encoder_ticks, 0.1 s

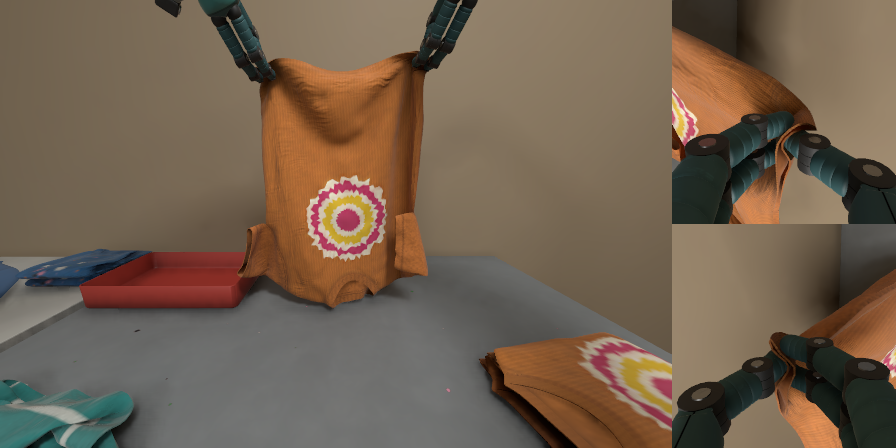R joints 99 55 -48 82 69 -78 -131, 650 -155 1281, 75 19 -63, -66 9 -75, 0, tips 0 -4 146, 12 5 147, -12 5 147. L joints 103 58 -61 86 -103 67 55, 644 127 1259, 73 -27 -63, 68 13 73, 0, tips 0 7 146, 12 -1 146, -12 -4 148. Torso joints 486. Base. Head 0 14. Camera 202 0 1094, 97 0 -24, 0 -100 0
3172,2673,1497,2985,2833,1161,553,0,0,-4,146,12,5,147,-12,5,147,3223,2711,1352,3022,874,2812,2678,0,0,7,146,12,-1,146,-12,-4,148,486,0,0,2048,2047,2207

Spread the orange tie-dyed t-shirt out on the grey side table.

3155,2667,1491,2977,2808,1193,544,0,0,29,123,12,-23,131,-12,-22,131,3253,2681,1328,2982,830,2833,2675,1,0,-25,123,12,24,131,-12,26,130,486,0,0,2048,2047,2207
